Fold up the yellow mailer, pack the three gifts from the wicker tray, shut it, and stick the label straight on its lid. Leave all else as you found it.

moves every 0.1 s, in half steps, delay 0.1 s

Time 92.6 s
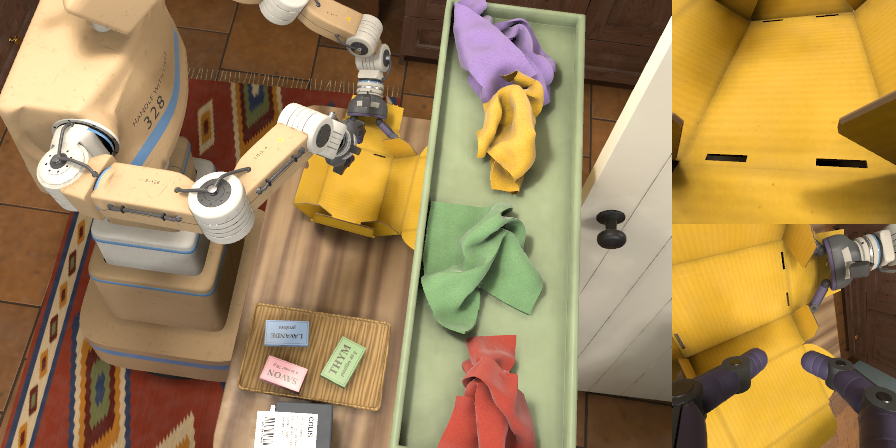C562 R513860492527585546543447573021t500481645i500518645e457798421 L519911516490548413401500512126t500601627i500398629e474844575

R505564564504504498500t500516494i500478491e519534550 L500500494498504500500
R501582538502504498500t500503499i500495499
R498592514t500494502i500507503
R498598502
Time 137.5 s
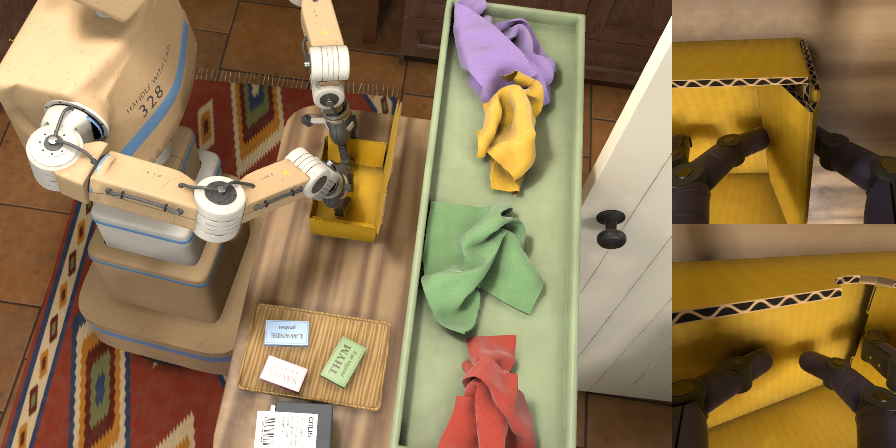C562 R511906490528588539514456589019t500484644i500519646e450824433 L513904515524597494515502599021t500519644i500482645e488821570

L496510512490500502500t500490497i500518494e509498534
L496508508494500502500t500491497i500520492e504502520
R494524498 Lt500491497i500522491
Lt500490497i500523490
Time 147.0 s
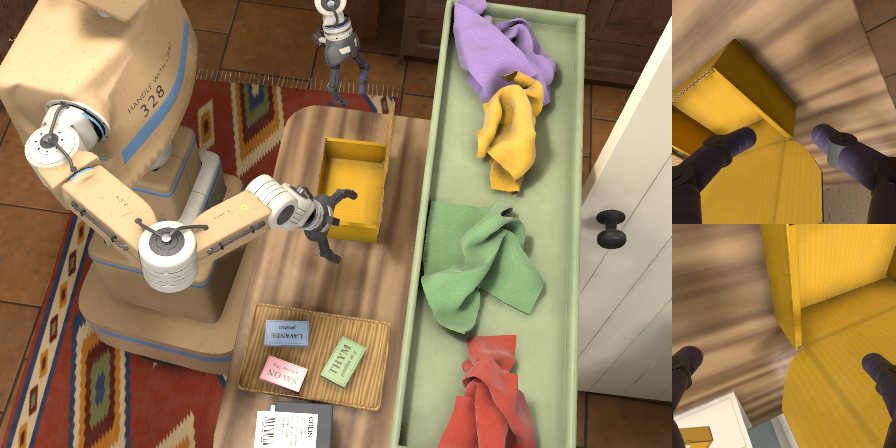C562 R507880448545586524526461588117t500433646i500566647e433808400 L513874536522589459571514569040t500528646i500472646e483805616

R484522396474514498500 L505490536496534488500
R486522398474512498500 L505492536496534490500
R486524400474514498500e484496486 L505492534496534490500
R486524400476514498500e486496486 L505490534496534488500
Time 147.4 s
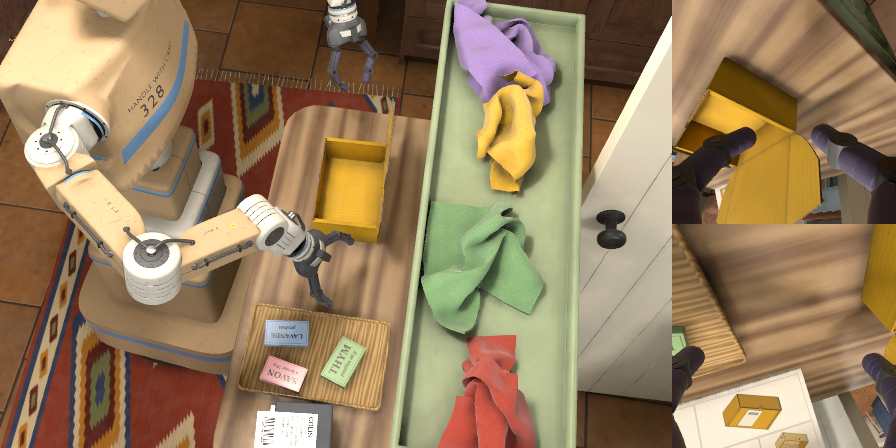C562 R504884428548588506533476591117t500433646i500566647e428808395 L514872543518586452586510550040t500528646i500472646e479806624

R486524398474514498500e486502488 L505490536496534488500
R486524400474514498500e488508490 L505490536496532490500
R486526400476514498500e488510490 L505490534496532490500
R487524406476512496500e488508492 L502492532496532490500
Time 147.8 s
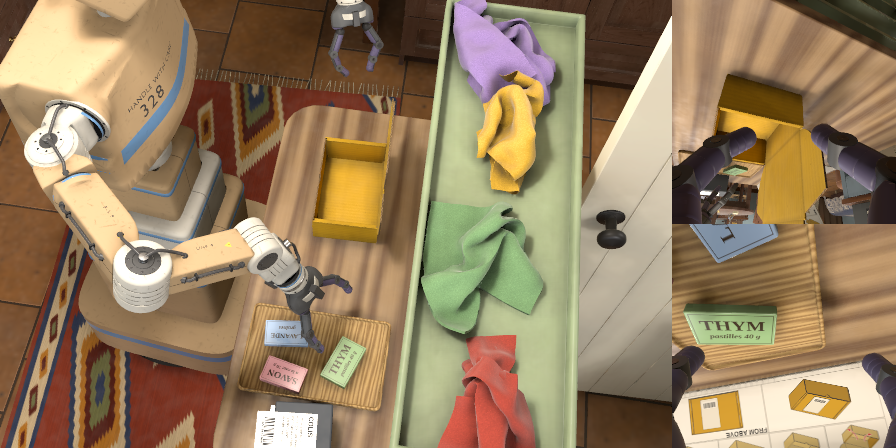C562 R502890402548586482544494590117t500433646i500566647e423809392 L516869551511583445597503524040t500528646i500472646e473806633

R491514442484508498500 L500494520498520494500
R496504484
hold
hold
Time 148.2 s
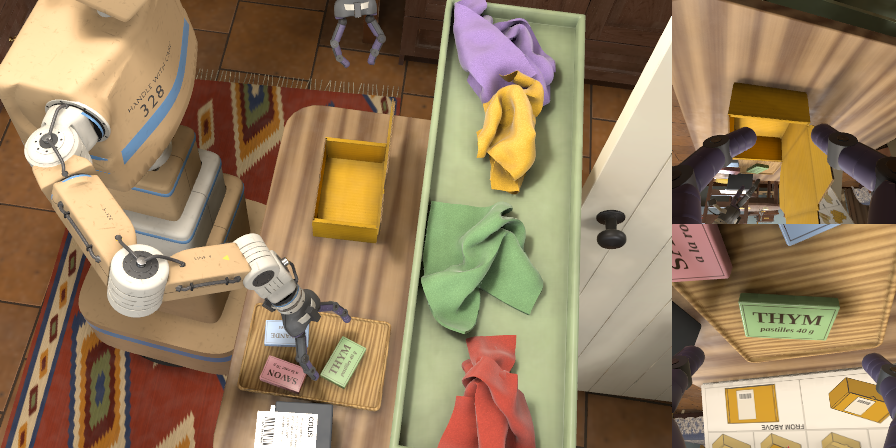C562 R501892395548584475547500588117t500433646i500566647e422810391 L516868554508582443599500515040t500528646i500472646e472806634

L498502500500500498500
hold
hold
R500502502
hold
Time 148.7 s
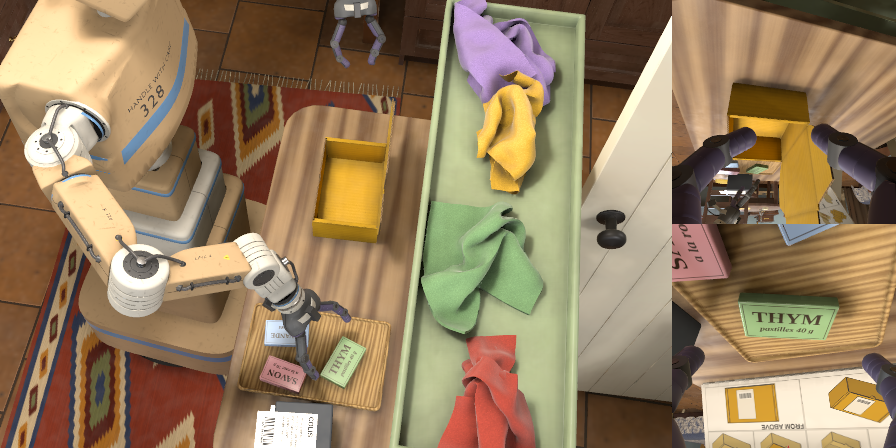C562 R501892395548584474547500588117t500433646i500566647e423810391 L516868554509582443599500515040t500528646i500472646e472806634

R498500502
R498500502
hold
R506512496
R522532488
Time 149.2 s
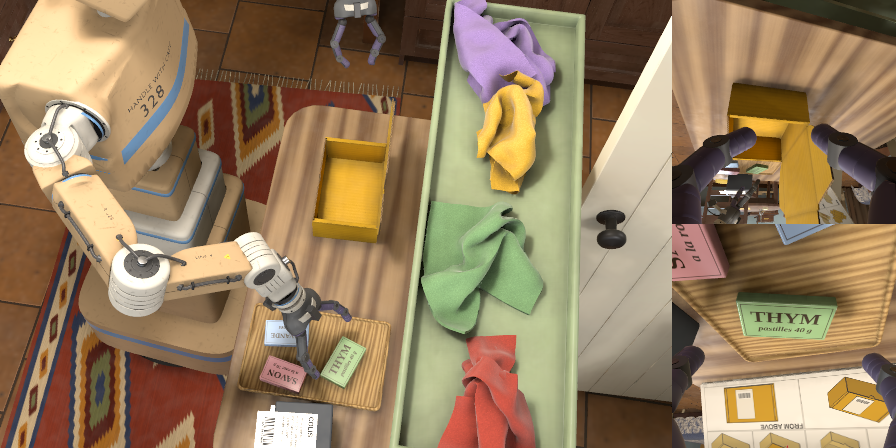C562 R501892395548584475547500588117t500433646i500566647e423810392 L516868554509582443599500515040t500528646i500472646e472806634

R528548488
R522558490500500498500
R512556492
R502544498
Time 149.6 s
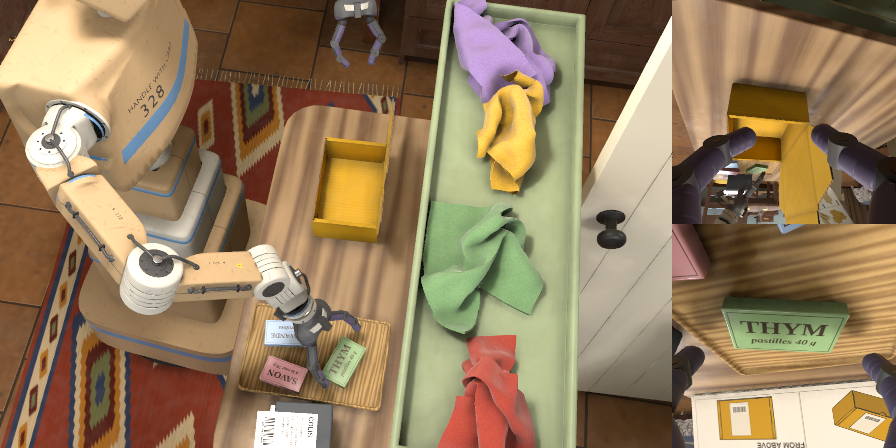C562 R507903392548584475547500588117t500433646i500566647e428818395 L516869554509582443599500515040t500528646i500472646e472806634

R496526500
R496512500
hold
hold
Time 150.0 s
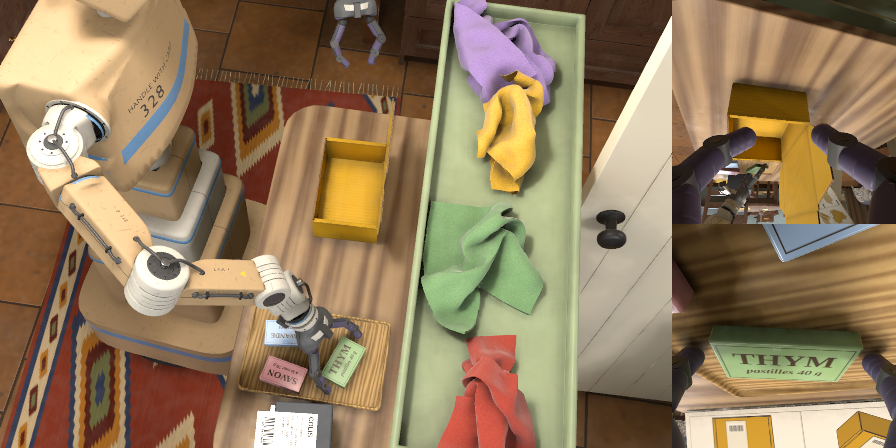C562 R507907392548584475547500588117t500433646i500566647e428820395 L516868554509582443599500515040t500528646i500472646e472806634

Rt500505500i500495500
hold
Ri500495500
Rt500502500i500495500
Rt500502500i500495500
Rt500502500i500495500
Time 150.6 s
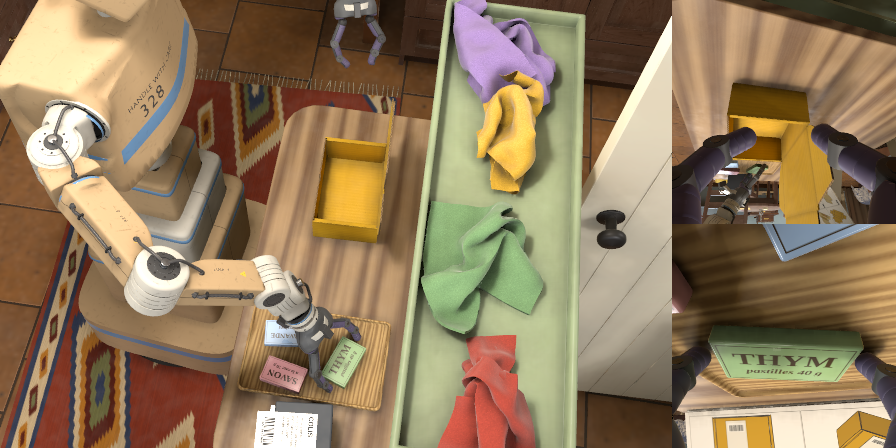C562 R507907392548584474547500588104t500439646i500559647e428820395 L516868554509582443599500515040t500528646i500472646e472806634

Rt500503500i500495500
Rt500503500i500495500
Rt500503500i500495500
Rt500503500i500494500
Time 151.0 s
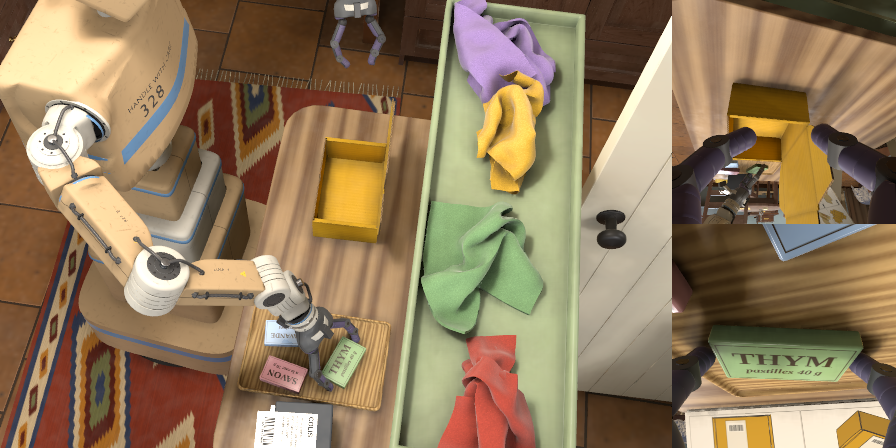C562 R507907392548584475547500588097t500442646i500555646e428820395 L516868554509582443599500515040t500528646i500472646e472806634

Rt500504500i500494500
Rt500499500i500498500
Rt500504501i500492501
Rt500509501i500485501
R498494504t500513501i500481500
R498462516500496500500
